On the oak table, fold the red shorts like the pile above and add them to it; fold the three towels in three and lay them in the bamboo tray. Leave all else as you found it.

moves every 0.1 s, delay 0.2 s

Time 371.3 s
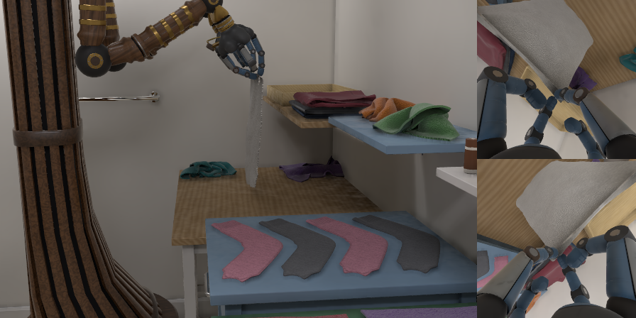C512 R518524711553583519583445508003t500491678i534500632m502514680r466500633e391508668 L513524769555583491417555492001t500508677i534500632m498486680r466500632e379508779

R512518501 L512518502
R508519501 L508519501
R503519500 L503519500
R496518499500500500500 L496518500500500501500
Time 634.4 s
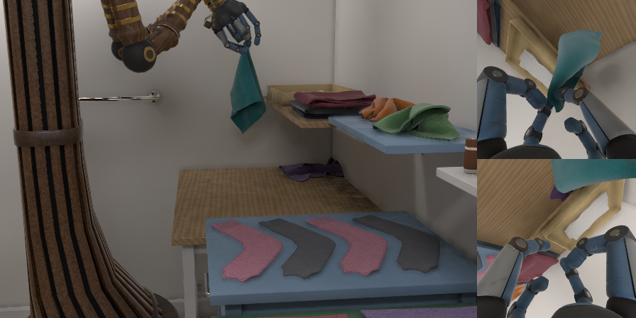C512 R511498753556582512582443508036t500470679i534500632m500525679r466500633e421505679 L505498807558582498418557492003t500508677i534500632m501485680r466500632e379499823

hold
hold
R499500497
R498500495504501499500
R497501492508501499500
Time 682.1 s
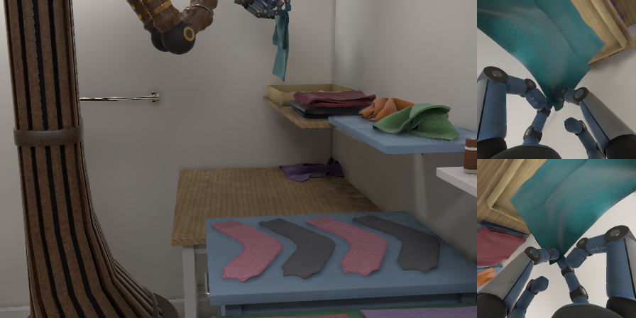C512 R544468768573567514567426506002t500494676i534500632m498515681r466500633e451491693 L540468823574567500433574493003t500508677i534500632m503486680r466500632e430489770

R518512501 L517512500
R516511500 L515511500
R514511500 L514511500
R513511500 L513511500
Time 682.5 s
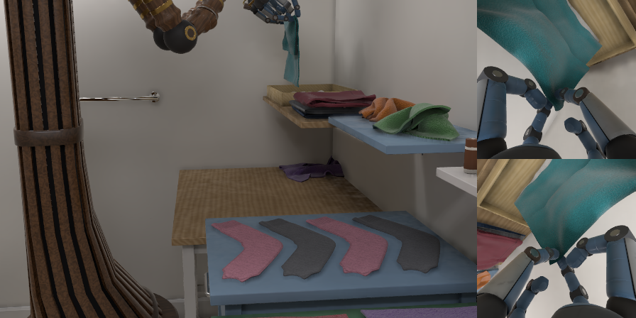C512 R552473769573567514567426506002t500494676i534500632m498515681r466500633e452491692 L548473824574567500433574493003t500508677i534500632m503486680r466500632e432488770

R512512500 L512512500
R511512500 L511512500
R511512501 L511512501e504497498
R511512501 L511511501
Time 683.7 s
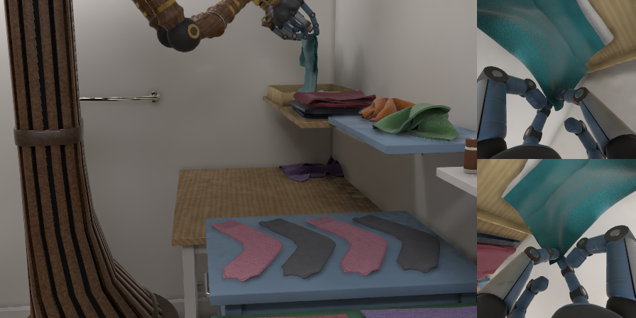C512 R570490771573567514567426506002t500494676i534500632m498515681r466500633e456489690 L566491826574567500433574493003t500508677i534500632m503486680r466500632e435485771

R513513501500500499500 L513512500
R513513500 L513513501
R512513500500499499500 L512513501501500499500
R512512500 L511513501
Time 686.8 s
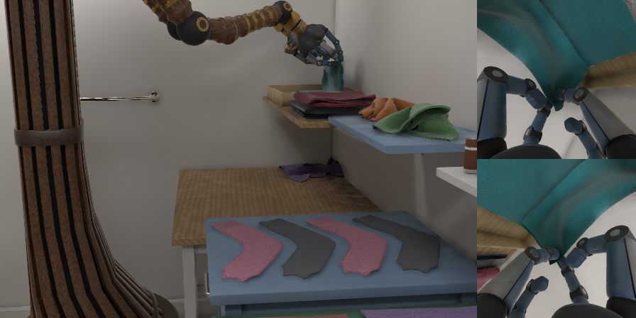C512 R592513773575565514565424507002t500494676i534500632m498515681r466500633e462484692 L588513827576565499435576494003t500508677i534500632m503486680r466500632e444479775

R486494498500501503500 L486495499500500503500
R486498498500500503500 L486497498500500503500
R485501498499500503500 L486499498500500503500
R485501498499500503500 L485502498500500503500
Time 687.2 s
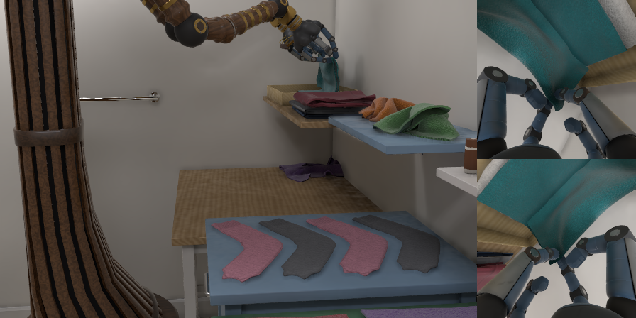C512 R586511772572568514568427506002t500494676i534500632m498515681r466500633e460486692 L582511827573569500431573494003t500508677i534500632m503486680r466500632e441481774

R484503498500500503500 L483504498499500503500
R483505498500500503500 L483504498499500503500
R483505498499500503500 L484504497500500503500
R485505499499500503500 L485506498500500503500
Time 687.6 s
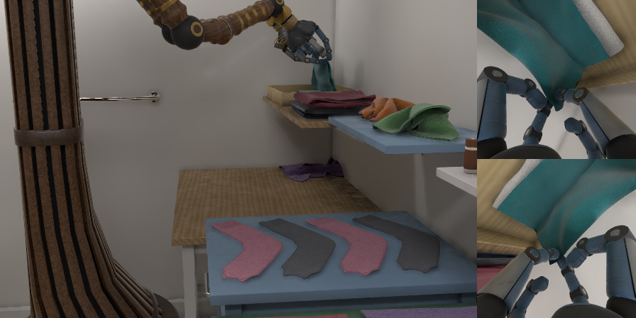C512 R579513771569572514571430507002t500494677i534500632m498515681r466500633e457488691 L575513826570572499428569493003t500508678i534500632m503486680r466500632e438484774

R486508498500500503500 L485508498500500503500e499501498
R486510498500500503500 L486509498499500503500
R486510498500500503500 L487511497499500503500
R488510498500500503500 L487511499500500504500
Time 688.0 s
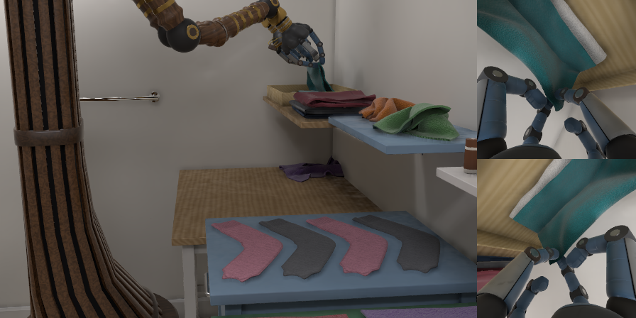C512 R573517771565575513574433507002t500494677i534500632m498515681r466500633e454490690 L569517826567575499425566493003t500508678i534500632m503486680r466500632e435486773

R489512498499500504500 L488511499500500504500
R490512498499500504500 L490511498500500503500
R491511498500500503500 L491512498500500503500
R491512498500500503500 L491512498499500503500
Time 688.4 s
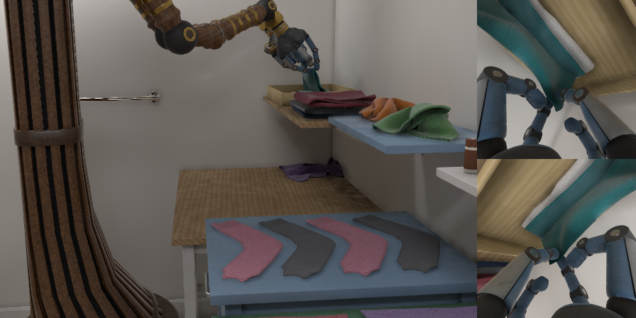C512 R568522770561578513578438508002t500494677i534500632m498515681r466500633e452492690 L564522825563578499422562493003t500508678i534500632m503486680r466500632e432488773

R492512498500500503500 L492512498499500503500
R493512498500500503500 L493512499500500503500
R494512499500500503500 L494511499500500503500
R496512499499500503500 L496511499500500503500
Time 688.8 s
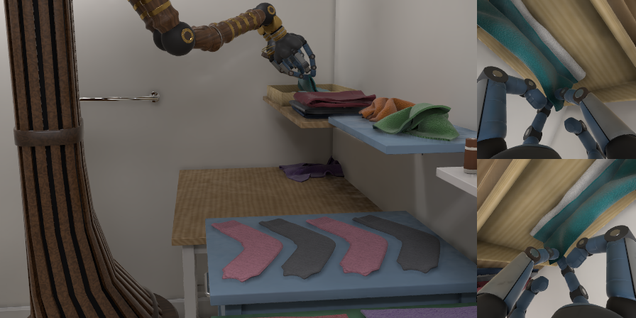C512 R565528770558581513580441508002t500494677i534500632m498515681r466500633e451493689 L561528825559581498419559492003t500508678i534500632m503486680r466500632e431489773

R497512499499500503500 L497512499500500503500
R497511499500500503500 L497511499500500503500
R497511499500500503500 L497511499500500503500
R497508499 L498508499500500502500
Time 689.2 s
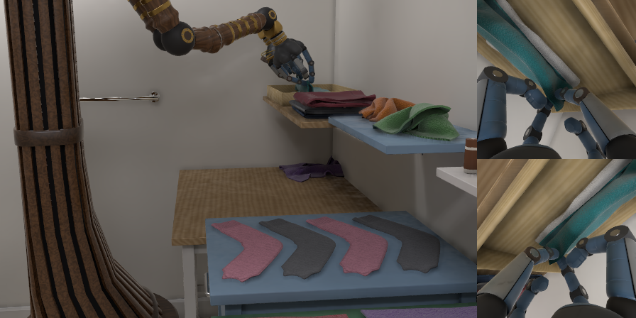C512 R564534770554583512583445508002t500493677i534500632m498515681r466500633e451492690 L560534825555583498417555492003t500509678i534500632m503486680r466500632e431489774

R498505499500500501500 L498505499
L498502498500500501500
hold
L499498499
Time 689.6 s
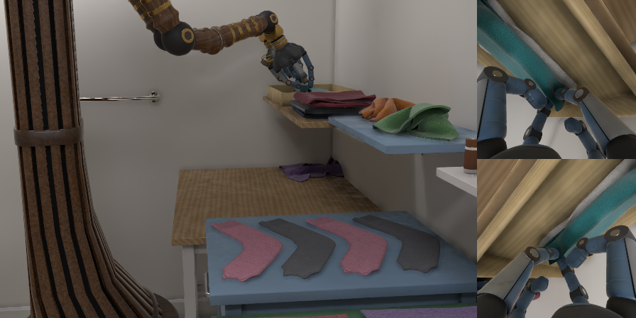C512 R563537770552584512584447508002t500493677i534500632m498515681r466500633e451492690 L559537825553584498416553492003t500509678i534500632m503486680r466500632e431489774

R499499499
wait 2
R497500499500500501500 L497500499500500501500
R495500499500500503500 L495501499500500502500
R494501499500500504500e508496500 L494501499499500504500
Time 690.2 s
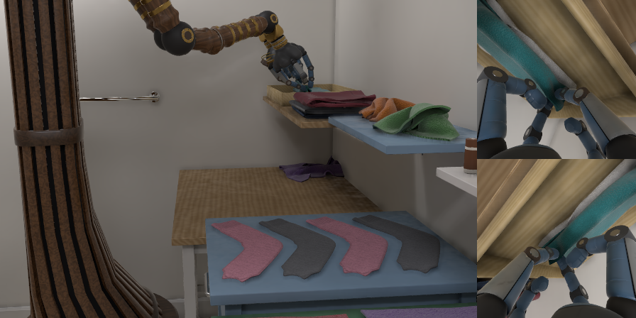C512 R563537770552585512585447508002t500493677i534500632m498515681r466500633e451492690 L559537825552585498415552492003t500509678i534500632m503486680r466500632e431488774

R493502498499500505500 L493501499499500505500
R494502498499500504500 L494501499500500504500
R495501499500500503500 L494501499500500503500
R496500499500500502500 L496500499500500502500
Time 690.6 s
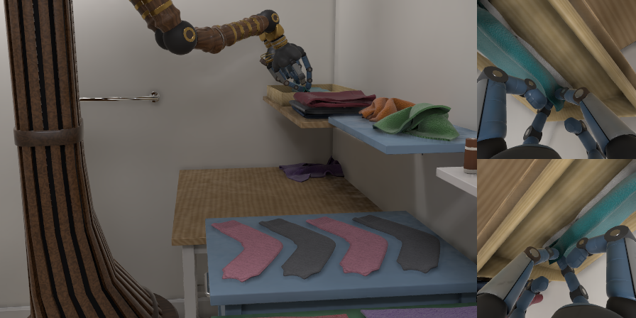C512 R561538770546588511588453509002t500493677i534500632m498515681r466500633e453491690 L557538825548588497412547492003t500509678i534500632m503486680r466500632e433488775

L498499499500500501500
hold
hold
Lt500512503m497493501
hold
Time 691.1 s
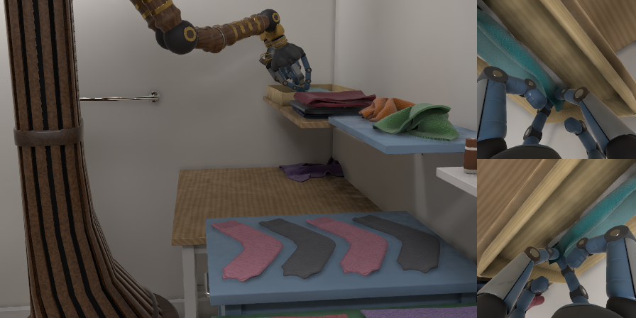C512 R560538770545589511588454509002t500493677i534500632m498515681r466500633e453491690 L556538825546589497411545492003t500509678i534500632m503486680r466500632e433487775

Lt500512502
Lt500512502m500493500
Lt500511501m500493500
R499499499 Lt500506500m500493500
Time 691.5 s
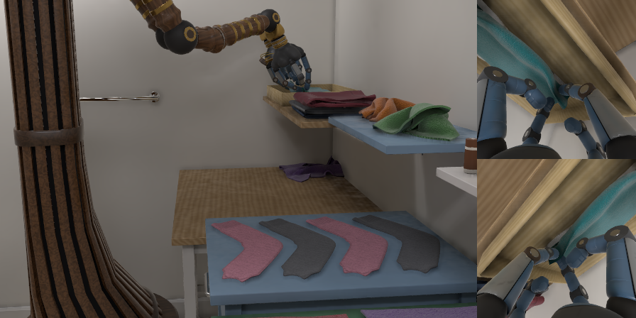C512 R560538770545589511588454509002t500493677i534500632m498515681r466500633e453491690 L556538825546589497411545492024t500523681i534500632m500479680r466500632e433487775

Lt500500498m500495500
Lt500497497m500498499
Lt500496497
Lt500497497
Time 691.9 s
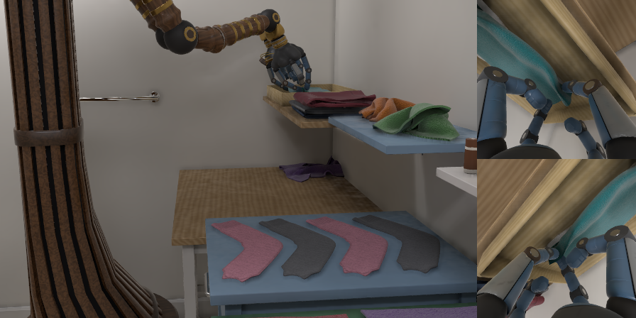C512 R560538770545589511588454509002t500493677i534500632m498515681r466500633e453491690 L556538825546589497411545492035t500528679i534500632m500473680r466500632e433487775

Lt500498498
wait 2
Rt500488503m502507501
hold
Rt500488503
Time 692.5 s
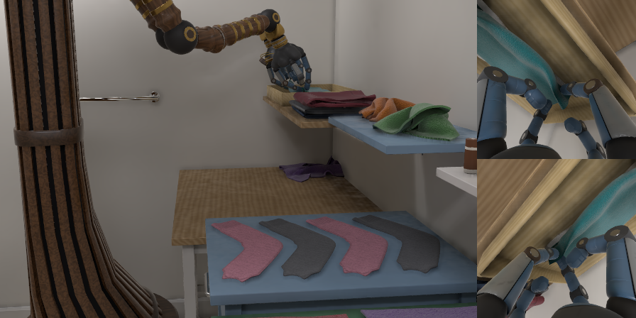C512 R560538770545589511588454509004t500491677i534500632m499515681r466500633e453491690 L556538825546589497411545492032t500524676i534500632m500473679r466500632e433487775

Rt500488502m500507500
Rt500488501m500507500
Rt500492500m500507500
Rt500499498m500506500
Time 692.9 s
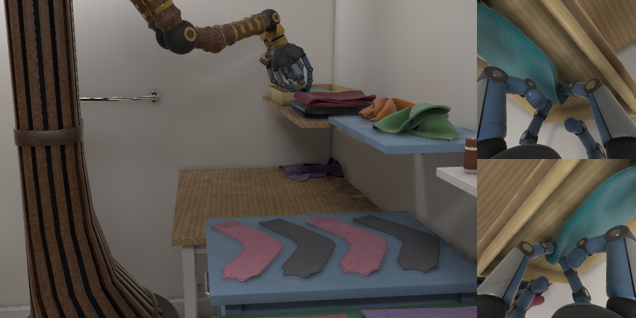C512 R560538770545589511588454509030t500474681i534500632m500524681r466500633e453491690 L556538825546589497411545492032t500524676i534500632m500473679r466500632e433487775

Rt500503497m500503499
Rt500505496m500500498
hold
hold
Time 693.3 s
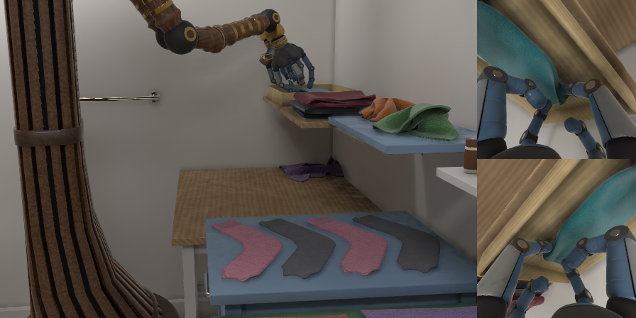C512 R560538770545589511588454509035t500475678i534500632m500529680r466500633e453491690 L556538825546589497411545492032t500524676i534500632m500473679r466500632e433487775

hold
R497498499500500502500t500499501 L497498499500500502500
R495497499500500504500 L495498499500500504500
R493496499500500505500 L493496499499500505500
R491495498499500507500 L491495499499500506500
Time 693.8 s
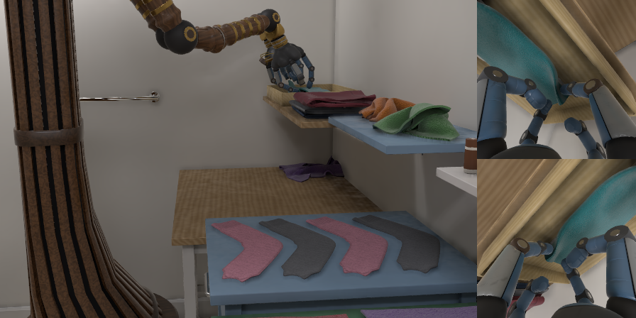C512 R560538769544589511589455509032t500476676i534500632m500528679r466500633e453491690 L556538825545589497411544492032t500524676i534500632m500473679r466500632e433487775

R490494498499500506500 L490494498500500506500
R490493498500500505500 L489493498500500505500
R490490498 L490490498
R491485498 L491486498e504496497
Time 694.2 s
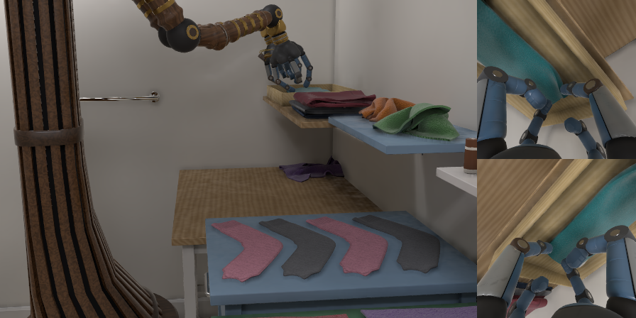C512 R555537769535593510593464509033t500475677i534500632m500528679r466500633e455490691 L552537824536593496407536491032t500524676i534500632m500473679r466500632e435486775

R491481499 L491481498
R491478499499500499500 L491477498
R491476499 L491476498500500500500
R491476499500500499500 L491476499500500499500
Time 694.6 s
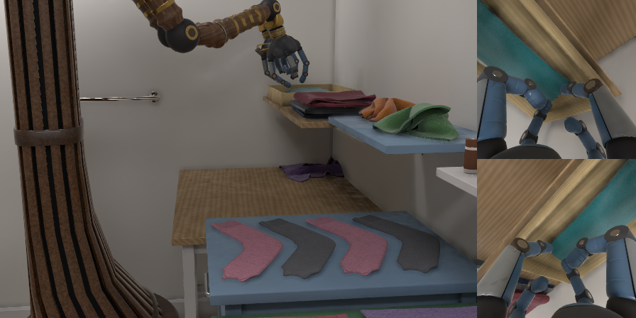C512 R552530769534593511593465509033t500475677i534500632m500528679r466500633e454490691 L548530824536593496407535491032t500524676i534500632m500473679r466500632e435486773

R490477498500500499500 L489477499
R487477498500500498500 L487477498500500498500
R485476498500500497500 L486476498500500497500
R485477498500500497500 L485476498500500497500
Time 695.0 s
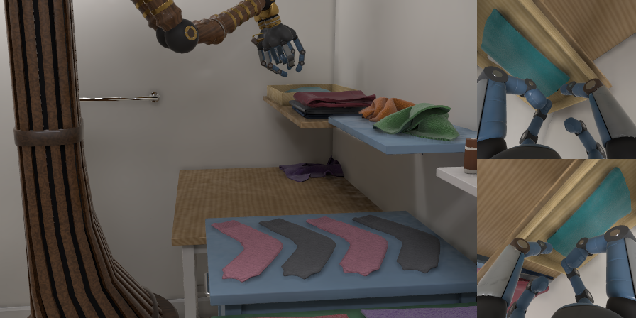C512 R548520768536593511592463509033t500475677i534500632m500528679r466500633e453491691 L544520824537593497407537491032t500524676i534500632m500473679r466500632e433487772

R486478498500500498500 L486478498500501498500
R488480498500500498500 L488481498500501498500
R491486498500500498500 L491486498500500498500
R493491499 L493490499
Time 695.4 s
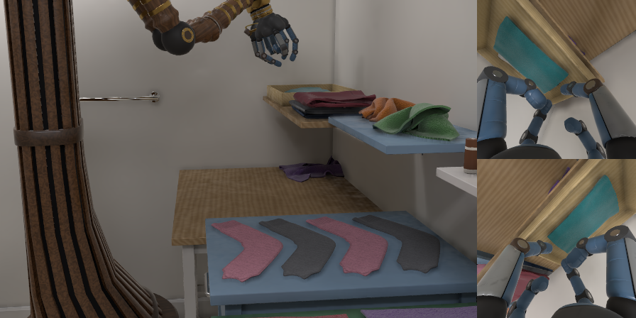C512 R542510768540591511591459509033t500475677i534500632m500528679r466500633e450492690 L538510823541591497409541492032t500524676i534500632m500473679r466500632e430489772

Le504498497
R498498499
R499499499
hold
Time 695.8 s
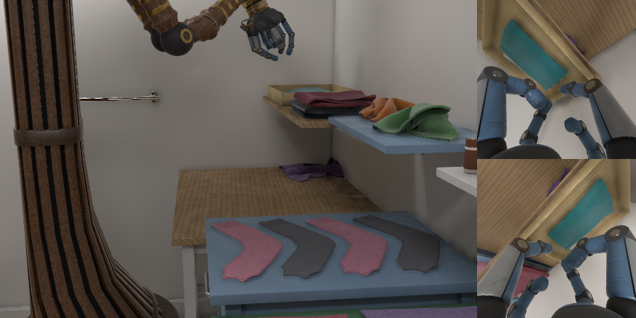C512 R540507768541590511590458509033t500475677i534500632m500528679r466500633e450493690 L536506823543590497410542492032t500524676i534500632m500473679r466500632e429490771

hold
hold
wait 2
R499499499
hold
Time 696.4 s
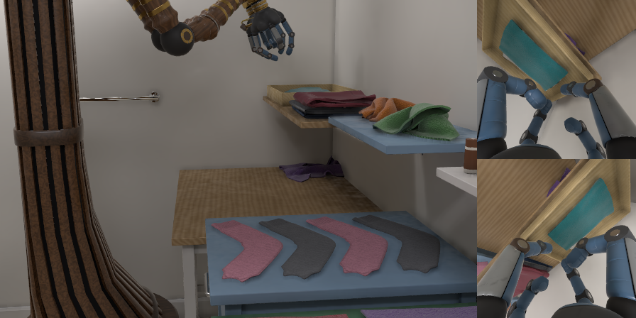C512 R540506768541590511590458509033t500475677i534500632m500528679r466500633e450493690 L536507823542591497410542492032t500524676i534500632m500473679r466500632e430489771

hold
R495499498499497499500 L495499498498496499500
R491499496497493499500 L490499497496492499500
R485500493496492499500 L484499495495490499500
R480500491496492500500 L478500493495490499500
R475500489496492500500 L474501491495491499500
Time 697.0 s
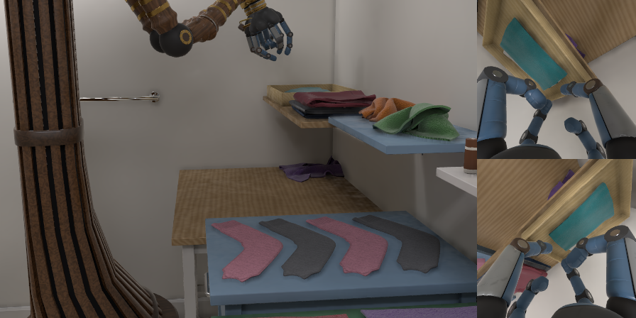C512 R537507766541590511589457518033t500475677i534500632m500528679r466500633e448494689 L533507822544590497411542480032t500524676i534500632m500473679r466500632e426491770

R472501487496492499500 L471502491495491499500
R471502486496492499500 L469502490495490499500
R471502485496492500500 L469502489495490499500
R472502485496492500500 L471503489495491500500
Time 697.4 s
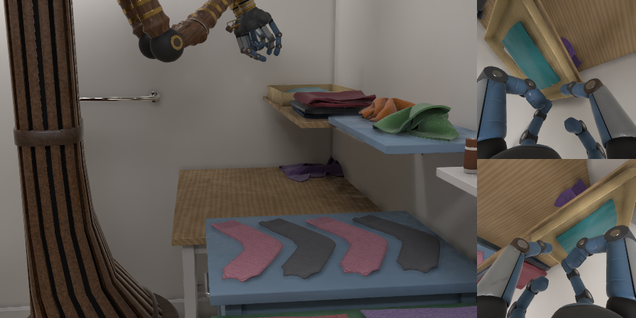C512 R525507761541591511585458531033t500475677i534500632m500528679r466500633e440499684 L521507818546589497417542464032t500524676i534500632m500473679r466500632e414498769

R474503485495493500500 L474503489495491500500
R478503485495493500500 L479503489495491499500e477508501
R482503485496492500500 L483503490494491499500e480506502
R486505484495490500500 L487504489494490500500
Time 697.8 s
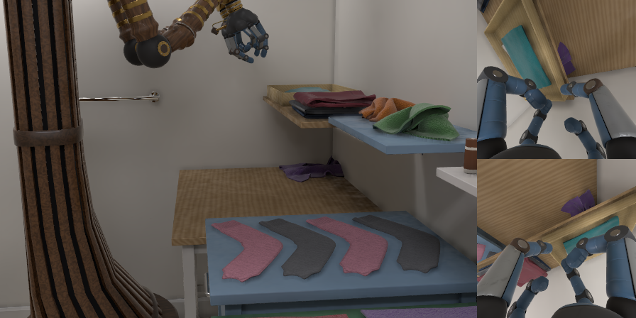C512 R514508755540591510580460544033t500475677i534500632m500528679r466500633e431502680 L510509814548588498424540450032t500524676i534500632m500473679r466500632e400503770

R489506482494489500500 L489506489494489500500
R491508480494488500500 L491508486494490499500
R491510478494488499500 L492510485495490499500
R491512476494488499500 L493511484495489499500
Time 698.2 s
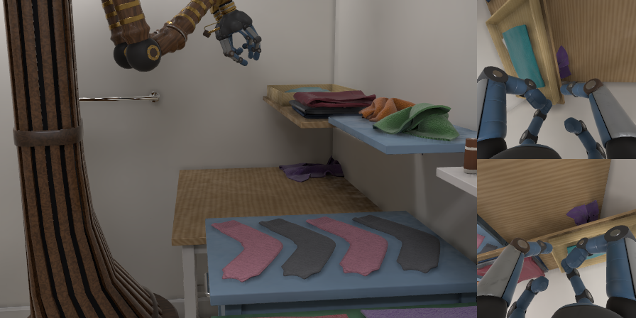C512 R509511747539592510571463560033t500475677i534500632m500528679r466500633e423505676 L505511809549587498433536435032t500524676i534500632m500473679r466500632e390506774

R491512476494488499500 L493512483494489498500
R493512477494489499500 L494512483494489498500
R494512478494489500500 L494512485494490499500
R495511480493488500500 L495511486494490499500
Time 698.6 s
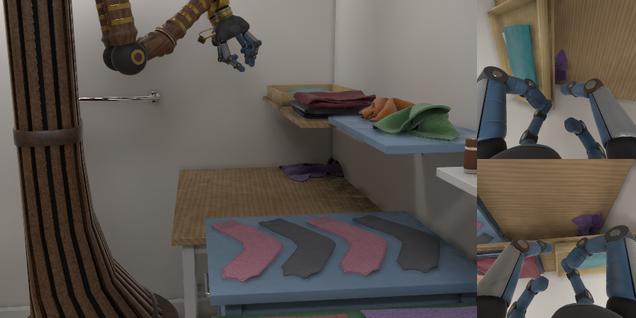C512 R506516738538592509560468573033t500475677i534500632m500528679r466500633e415507672 L503516803551586499445532423032t500524676i534500632m500473679r466500632e381507780

R496509484494488499500 L497510488494489499500
R497506488494488499500 L498507491494489498500
R497504491494489499500 L497504495495490498500
R498502496496494499500 L498501497497495499500
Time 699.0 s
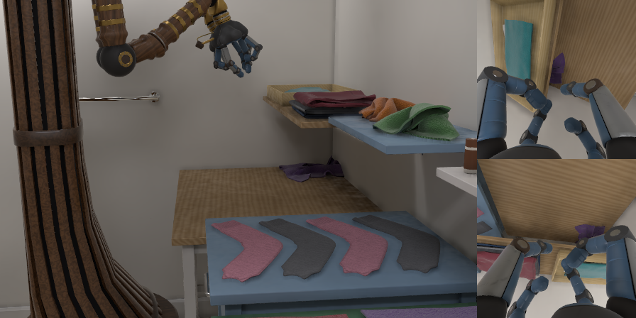C512 R504521730537593508542476587033t500475677i534500632m500528679r466500633e406508669 L501521798552585501461524411032t500524676i534500632m500473679r466500632e372508788

R499500499499498500500
L499499500500500500500
hold
L499499499t500508501m500493499r506500502
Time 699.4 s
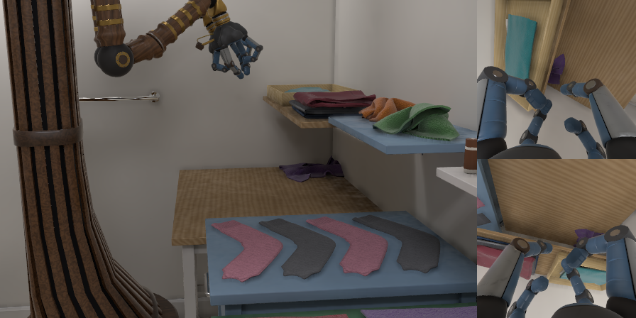C512 R504522729537593507537478590033t500475677i534500632m500528679r466500633e405508669 L501522797553585501466522409032t500524676i534500632m500473679r466500632e371508788

hold
Lt500506500m500493500r506500502
Lr506500502
Lr506500502
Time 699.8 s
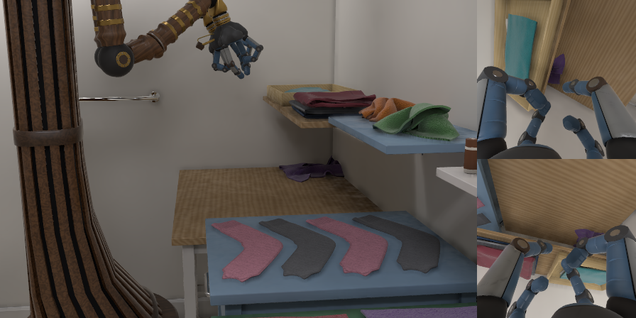C512 R504522729537593507537478590033t500475677i534500632m500528679r466500633e406508669 L501522797553585501466522409044t500531677i534500632m500468678r471500634e371508788

Lr506500501
Lr506500501
Lr506500501
Lr506500501
